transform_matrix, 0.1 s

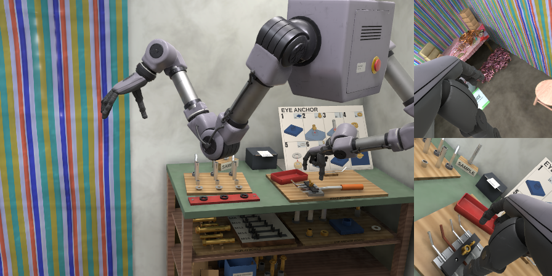R 220 -336 99, 12 -5 -99, 94 -33 13, 48, tips 15 3 126, 24 89 125, 5 43 74, -11 40 66, -27 38 59. L 507 353 383, 5 0 -100, -68 -73 -4, 96, tips 15 12 123, 26 -105 124, 5 -106 125, -16 -106 122, -40 -102 103. Base. Camera -596 1169 704, 65 -70 -28, -73 -69 3
right matrix: 0.330 0.936 0.120 0.220 0.944 -0.326 -0.053 -0.336 -0.010 0.131 -0.991 0.099; gripper: 0.048; thumb: 0.015 0.003 0.126; index: 0.024 0.089 0.125; middle: 0.005 0.043 0.074; ring: -0.011 0.040 0.066; little: -0.027 0.038 0.059
left matrix: 0.733 -0.678 0.051 0.507 -0.679 -0.734 0.002 0.353 0.036 -0.036 -0.999 0.383; gripper: 0.096; thumb: 0.015 0.012 0.123; index: 0.026 -0.105 0.124; middle: 0.005 -0.106 0.125; ring: -0.016 -0.106 0.122; little: -0.040 -0.102 0.103
base: 0.000 0.000 0.000

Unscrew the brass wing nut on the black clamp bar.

right matrix: 0.220 0.975 0.035 0.226 0.975 -0.220 -0.014 -0.342 -0.006 0.037 -0.999 0.068; gripper: 0.043; thumb: 0.015 0.005 0.122; index: 0.024 0.080 0.112; ring: -0.011 0.039 0.066; little: -0.027 0.037 0.060
left matrix: 0.733 -0.678 0.052 0.507 -0.679 -0.734 0.002 0.353 0.037 -0.036 -0.999 0.383
